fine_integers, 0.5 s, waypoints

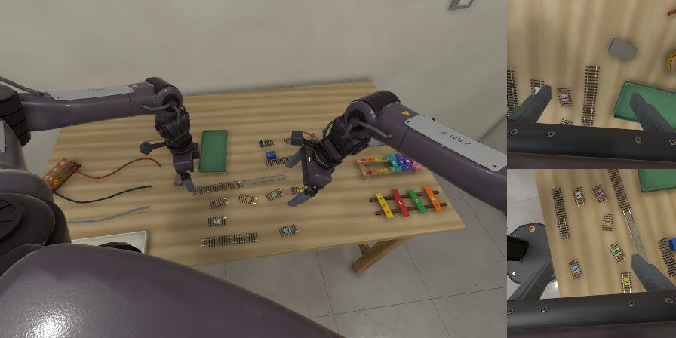R 493 105 194, -20 42 -89, 91 42 0, 110. L 437 410 118, 0 0 -100, 80 60 0, 110. Camera 122 36 773, 52 26 -82, 44 -90 0
49297,10516,19388,-14589,-22862,-3551,11000,43748,40997,11766,14017,28100,-15,11000

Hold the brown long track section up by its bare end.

49279,10554,19390,-14582,-22856,-3548,11000,43733,41002,8822,14018,28100,-15,7000
